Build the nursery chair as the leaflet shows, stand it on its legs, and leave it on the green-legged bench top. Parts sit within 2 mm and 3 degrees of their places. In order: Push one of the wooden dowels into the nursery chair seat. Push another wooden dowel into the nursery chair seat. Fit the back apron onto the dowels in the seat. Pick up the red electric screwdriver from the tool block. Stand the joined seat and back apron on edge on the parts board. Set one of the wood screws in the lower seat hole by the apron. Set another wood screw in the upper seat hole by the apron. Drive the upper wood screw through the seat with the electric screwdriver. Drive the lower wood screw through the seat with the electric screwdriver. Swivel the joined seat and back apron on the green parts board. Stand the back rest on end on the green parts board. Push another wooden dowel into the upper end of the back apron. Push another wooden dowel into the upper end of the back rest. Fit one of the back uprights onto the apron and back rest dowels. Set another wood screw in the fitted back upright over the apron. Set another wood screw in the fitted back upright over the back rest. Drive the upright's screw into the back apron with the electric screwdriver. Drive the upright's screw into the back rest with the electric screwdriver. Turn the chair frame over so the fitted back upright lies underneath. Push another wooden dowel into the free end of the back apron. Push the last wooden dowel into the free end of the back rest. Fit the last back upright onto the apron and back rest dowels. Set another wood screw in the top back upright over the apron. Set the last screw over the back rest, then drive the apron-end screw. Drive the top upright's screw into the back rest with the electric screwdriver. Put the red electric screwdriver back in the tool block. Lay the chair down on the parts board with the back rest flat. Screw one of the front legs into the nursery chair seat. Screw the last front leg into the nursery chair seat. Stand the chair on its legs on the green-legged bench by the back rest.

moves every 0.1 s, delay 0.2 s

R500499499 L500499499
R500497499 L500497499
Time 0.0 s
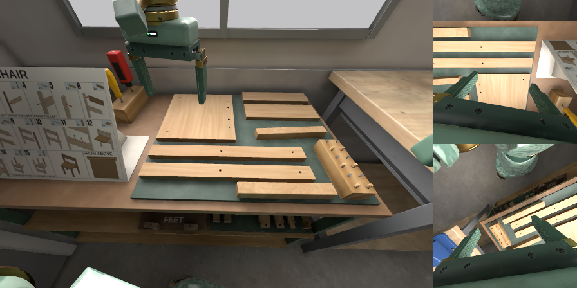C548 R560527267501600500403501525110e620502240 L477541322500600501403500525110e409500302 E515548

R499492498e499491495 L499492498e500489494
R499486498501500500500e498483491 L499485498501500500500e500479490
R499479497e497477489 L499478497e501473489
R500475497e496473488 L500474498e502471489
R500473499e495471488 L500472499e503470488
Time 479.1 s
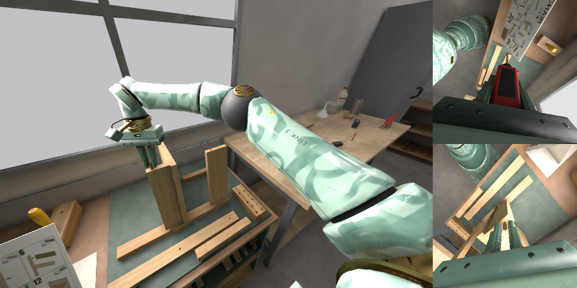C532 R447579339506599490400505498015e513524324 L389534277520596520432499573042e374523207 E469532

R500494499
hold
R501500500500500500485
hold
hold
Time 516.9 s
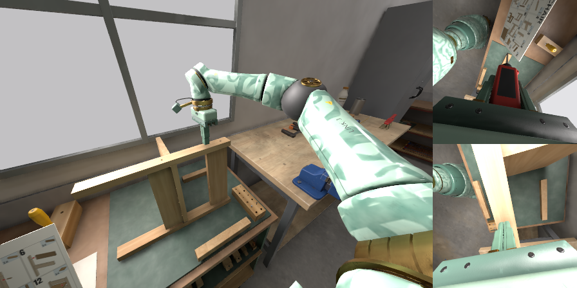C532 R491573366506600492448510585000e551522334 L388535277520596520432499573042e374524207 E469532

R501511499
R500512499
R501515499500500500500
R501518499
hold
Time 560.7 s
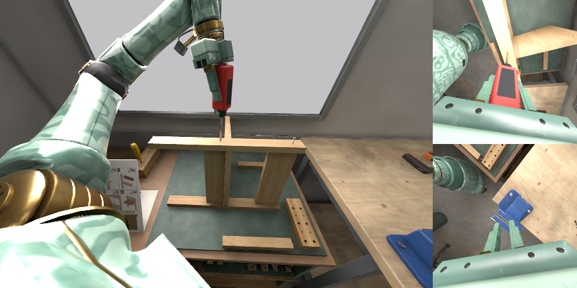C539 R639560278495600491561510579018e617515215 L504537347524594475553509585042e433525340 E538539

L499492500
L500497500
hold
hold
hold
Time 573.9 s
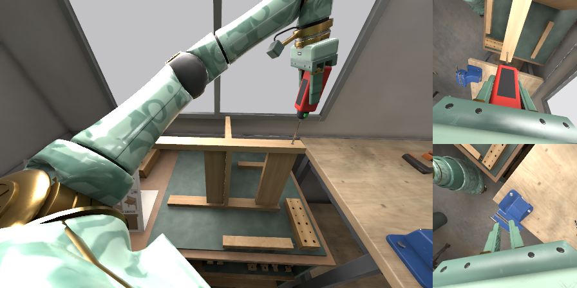C539 R639560278495600492561509579018e618515215 L561538345531595491502508600042e483521335 E538539

Re500500500 L501516499e503512502
hold
hold
hold
hold
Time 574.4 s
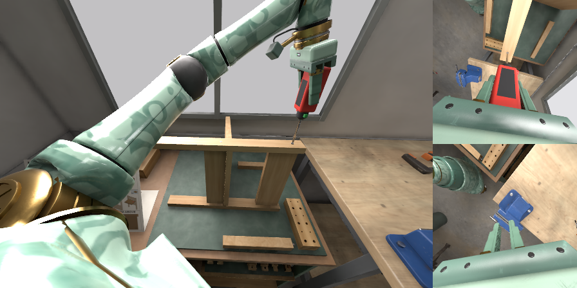C539 R639560279495600492561509579018e618515216 L561538345531595492502508600042e483523336 E538539

hold
L502515499
hold
L501515499
hold
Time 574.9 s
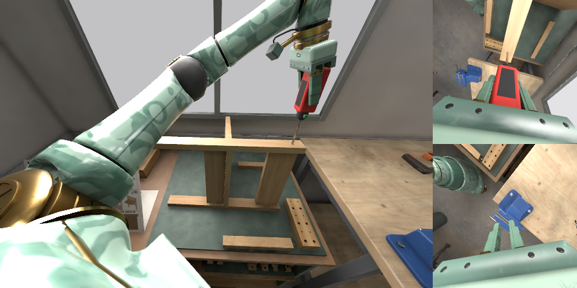C539 R639560279495600492561509579018e618515216 L561538345531595492502508600042e483523336 E538539

L501515499
L502515499
hold
hold
L501515499
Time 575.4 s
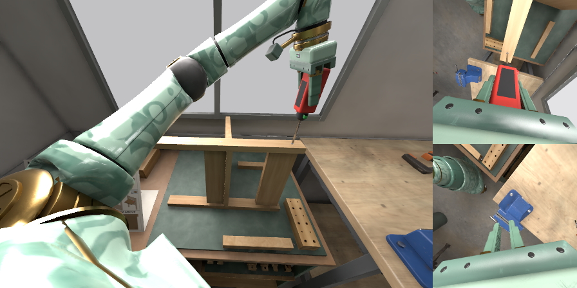C539 R639560279495600492561509579018e618515216 L561539345531595492501508600042e483523336 E538539

hold
hold
L502515500
hold
L502516499
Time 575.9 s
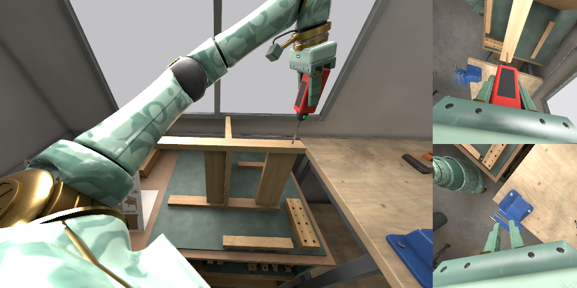C539 R639560279495600492561509579018e618515216 L561539345532595492501508600042e483523336 E538539

hold
hold
hold
hold
hold
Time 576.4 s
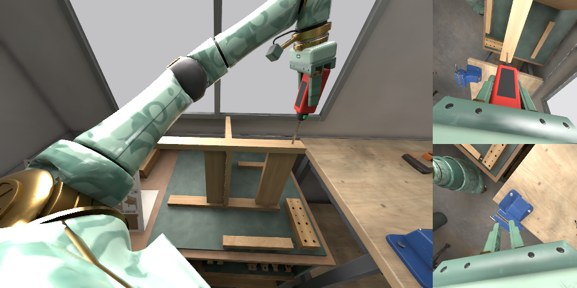C539 R639560279495600492561509579018e618515216 L561539345531595492501508600042e483523336 E538539

hold
hold
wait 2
L502506501
L502497502
L501488502
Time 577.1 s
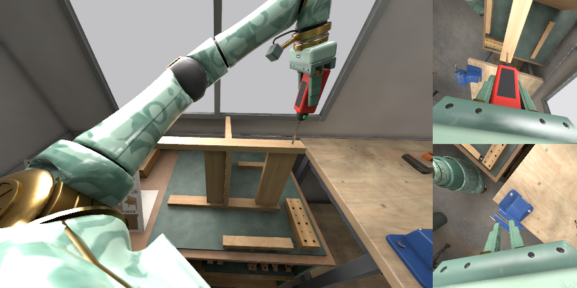C539 R639560279495600492561509579018e618515216 L561539345531595492501508600042e483523336 E538539

L499481501
L498483500
L499491499
L500496500
hold
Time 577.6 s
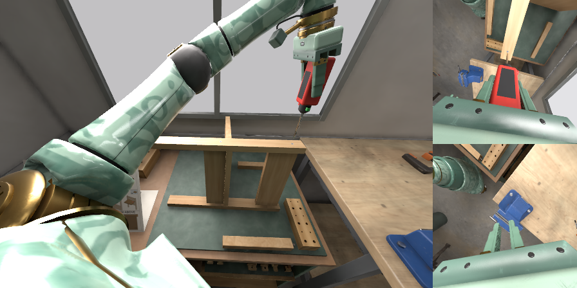C539 R639559278495600492561509579018e618515215 L561533346529595490504509600042e485517333 E538539

hold
L499499499
L498497499
L494489502500498500500
L486481505500496501500
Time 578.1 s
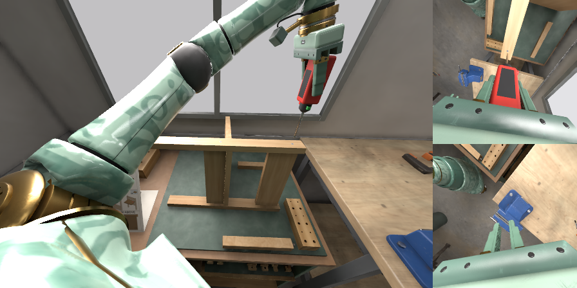C539 R639560278495600492561510579018e618515215 L561533346529595490503509600042e485517333 E538539

L471487511500493501500
L456500516501490502500
L448509520500488502500
L447510521500487502500
L447510520500487503500
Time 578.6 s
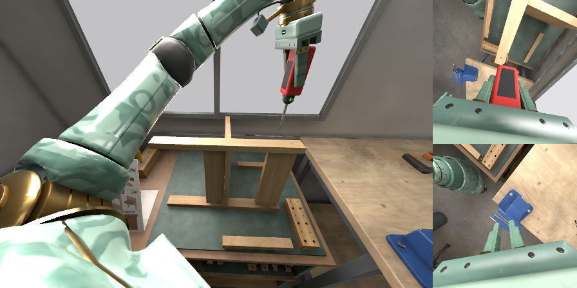C539 R639560278495600492561510579018e617515215 L547529351528596494491508599042e476515336 E538539

L448510519500487503500
L447510519500487503500
L447510520500488503500
L447509521500488503500
L448509520500487503500
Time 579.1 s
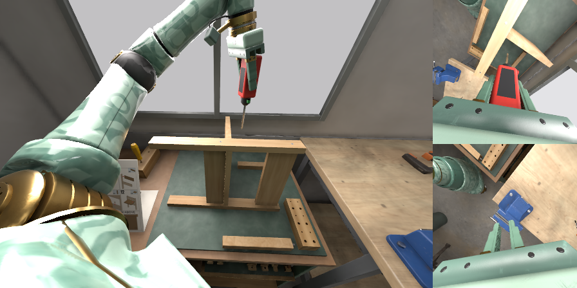C539 R639560278495600492561510579018e618515215 L520535361525597501468508595042e452521342 E538539

L448510520500487502500
L448511520501487502500
L448512519501487502500
L449514519501487502500
L450516519500487502500
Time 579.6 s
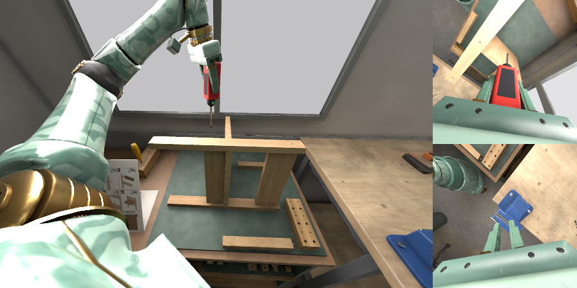C539 R639560278495600492561510579018e618515215 L493541372521598506447506585042e430525339 E538539

L452519519501487502500
L453521519501487501500
L453523518502487500500
L454525517502487500500
L455526517502488500500
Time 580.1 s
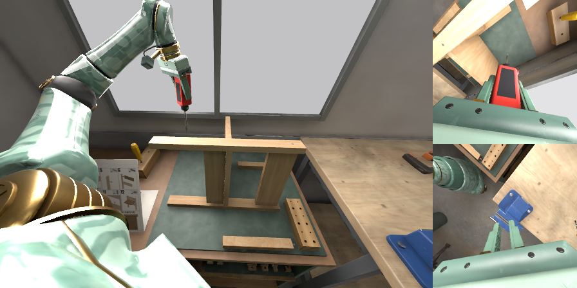C539 R639560278495600492561510579018e618515215 L467551382517598512429503570042e414532333 E538539

L455526517502488500500
L455527517502487500500
L455527517502487500500
L455526517502487500500
L455526517502487500500
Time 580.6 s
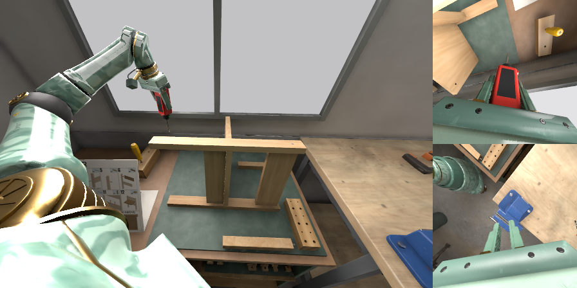C539 R639560278495600492561510579018e618515215 L443566391513597519415502552042e401538325 E538539

L456526517502487500500
L456527517502487500500
L455527518502488500500
L455526518503488500500
L456526517503487500500
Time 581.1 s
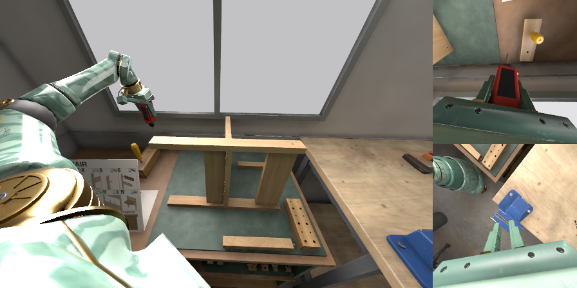C539 R639560278495600492561510579018e618515215 L419580400508597524405500531042e395540319 E538539

L458527516502488500500
L464528514501490500500
L478528509501493501500
L491527503
L499518499
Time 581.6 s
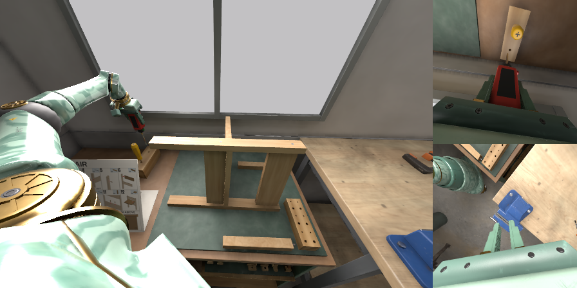C539 R639560278495600492561510579018e618515215 L398595408503596528401500511042e396541320 E538539

L501508499
L501501499
hold
hold
hold
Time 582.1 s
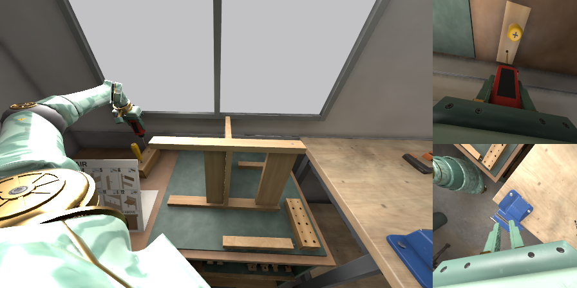C539 R639560278495600491561510579018e618515215 L397602409502596529401499510042e397543321 E538539

hold
hold
L501499500
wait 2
L500498499
hold
L500502499
L500509500501500499500
L500513501501501499500
L500511500
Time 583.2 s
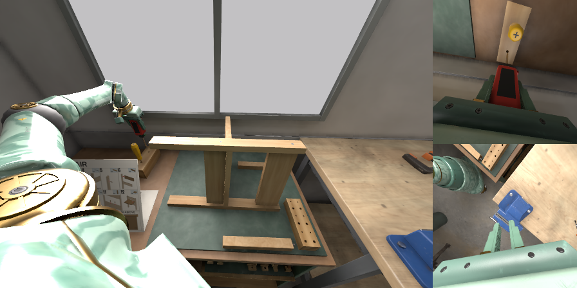C539 R639560278495600492561510579018e618515215 L397603409502596528401499510042e397543321 E538539

L500507499
L500505499
L500507499
L500512499
L500516499
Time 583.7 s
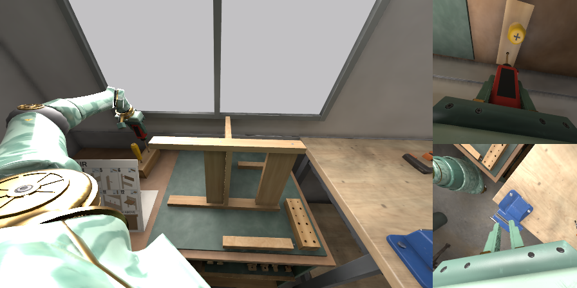C539 R639560278495600492561510579018e618515215 L397609409503596529401500511042e397544322 E538539

L500520499
L500523500
L500519499
L500514498
L500510499
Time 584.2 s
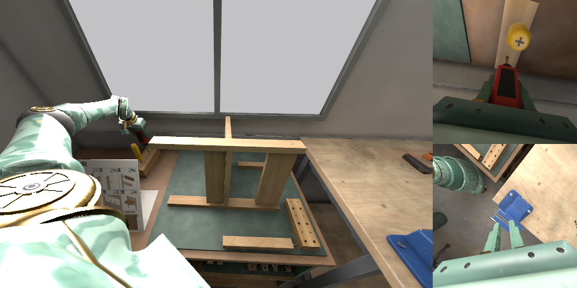C539 R639560278495600491561510579018e618515215 L397618409503596529401500511042e399547323 E538539

L500506499
L500502499
hold
hold
L500499499500500500522
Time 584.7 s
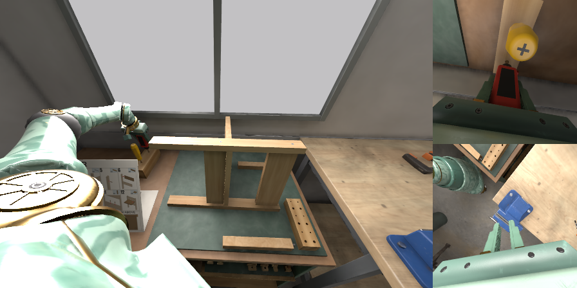C539 R639560278495600491561510579018e618515215 L397624409503596529401500511042e401548324 E538539

hold
hold
hold
L500497500
L500484500
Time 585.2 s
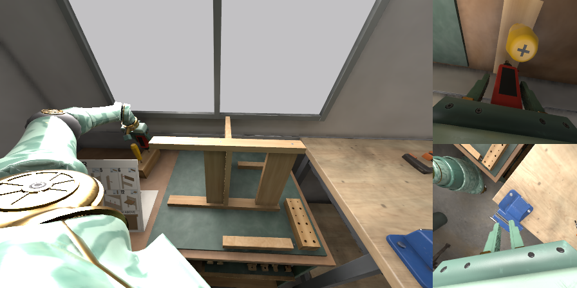C539 R639560278495600492561510579018e618515215 L397624409503595530401500511064e401548325 E538539

L500469499
L499459499
L502457499500501501482
L511460497498505502500
L522464493497510503500
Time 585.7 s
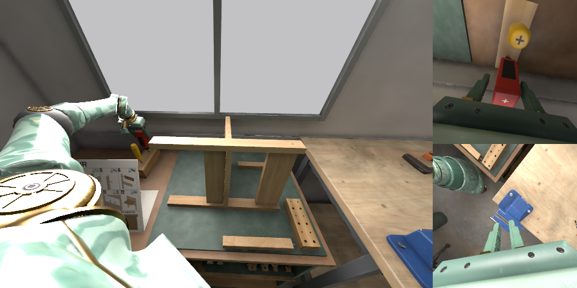C539 R639560278495600491561510579018e618515215 L397613409503595530401500511064e398545322 E538539

L534470488496516505500
L543475484495520507500
L548478483494521507500
L549479484494522507500
L548479484494522507500
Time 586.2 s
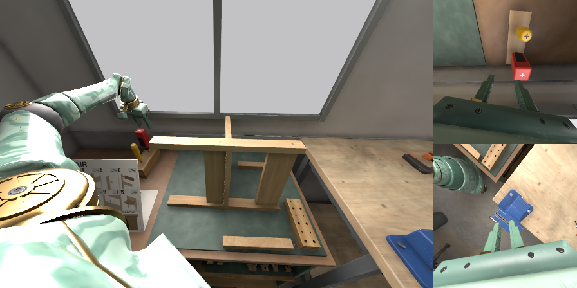C539 R639560278495600491561510579018e618515215 L410596405501597524405493531046e396542321 E538539

L548479483493523507500
L549479483493523507500
L549479483494522507500
L548479483494522507500e525490519
L547479484494522507500e528488518
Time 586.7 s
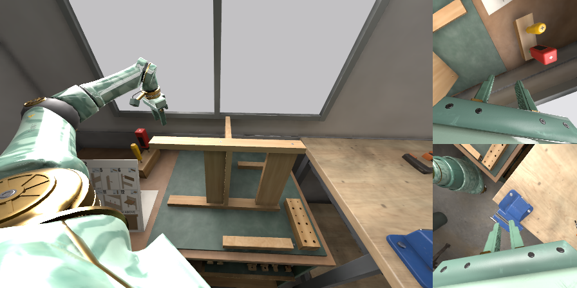C539 R639560278495600491561510579018e618515215 L436584397496599513426488567046e403542327 E538539

L546477484494522507500e532486519
L547479483493522507500e533481517
Re500501499 L546479484494522507500e535473514
L546478485494521507500e537469510
L545477484494521507500e540467508
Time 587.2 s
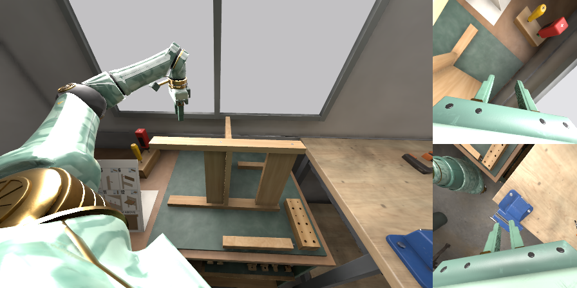C539 R639560279495600491561510579018e618515215 L461574389487599506460489591046e418535336 E538539

L544478485494521507500e542469505
L536482488495517506500
L528487491497513504500
L516492494498508502500e517488499
L507496497e508491498
